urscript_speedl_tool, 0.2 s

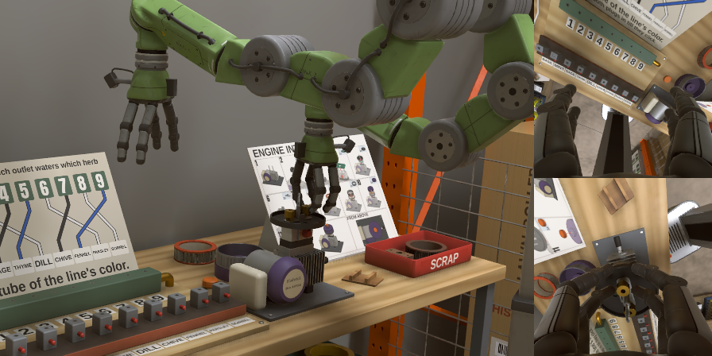R 121 442 1814, 0 100 0, 52 0 -86, 24, tips 18 -20 146, 18 20 147, -18 20 146, -18 -20 146. L -202 305 1615, 0 100 0, 30 0 95, 126, tips 18 74 147, 18 -74 147, -18 -74 147, -18 74 147. Base. Camera 635, 1 21 98, 100 -5 0

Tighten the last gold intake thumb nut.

speedl(in_tool([-0.010, -0.040, 0.000, -0.02, -0.01, -2.21]), a=5) # right
rq_move(209) # right
set_thumb([0.000, 0.006, 0.001]) # right
set_index([0.000, -0.009, 0.002]) # right
set_middle([0.000, -0.006, 0.004]) # right
set_ring([0.000, 0.000, 0.000]) # right
speedl(in_tool([0.000, 0.000, 0.000, 0.00, 0.00, 0.00]), a=5) # left
rq_move(0) # left
set_thumb([0.000, 0.000, 0.000]) # left
set_index([0.000, 0.000, 0.000]) # left
set_middle([0.000, 0.000, 0.000]) # left
set_ring([0.000, 0.000, 0.000]) # left
set_base([0.000, 0.000, 0.00])
